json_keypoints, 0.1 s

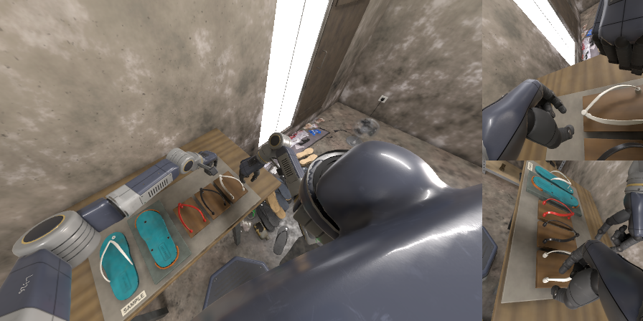R 382 -287 936, 1 3 -100, 36 93 3, 13, tips 15 27 124, 15 66 125, 6 44 74, -10 40 66, -22 39 59. L 510 -178 962, 1 -3 -100, -51 86 -3, 12, tips 15 -27 124, 15 -66 125, 6 -44 74, -10 -40 66, -22 -39 60. Base. Camera 95 -45 1575, 50 -35 -79, -58 -82 0
{"right": {"points": [381.3, -291.3, 1056.4, 376.3, -302.3, 935.9, 387.9, -271.9, 937.0], "thumb": [15.1, 27.1, 124.3], "index": [15.0, 65.7, 125.2], "middle": [6.2, 43.8, 74.4], "ring": [-9.9, 40.0, 66.3], "little": [-21.5, 39.0, 59.5]}, "left": {"points": [509.1, -173.9, 1081.5, 502.1, -164.0, 961.0, 518.7, -191.8, 962.1], "thumb": [15.1, -27.1, 124.3], "index": [15.2, -65.5, 125.2], "middle": [6.2, -43.5, 74.2], "ring": [-10.0, -40.2, 66.2], "little": [-21.6, -38.7, 60.0]}, "base": [0.0, 0.0, 0.000]}

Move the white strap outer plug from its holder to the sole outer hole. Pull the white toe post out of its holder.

{"right": {"points": [387.5, -282.7, 1041.4, 384.6, -294.2, 920.9, 392.2, -262.0, 922.2], "thumb": [15.2, 26.9, 124.3], "index": [14.7, 66.3, 125.3], "middle": [6.6, 43.6, 74.3], "ring": [-10.0, 40.5, 66.1], "little": [-21.3, 38.9, 59.8]}, "left": {"points": [510.6, -185.9, 1060.4, 505.5, -175.7, 939.8, 519.0, -205.5, 941.2], "thumb": [15.2, -26.9, 124.3], "index": [15.3, -66.2, 125.2], "middle": [6.1, -43.3, 74.5], "ring": [-10.0, -40.3, 66.5], "little": [-21.3, -38.5, 59.8]}, "base": [-0.1, 0.0, 0.000]}
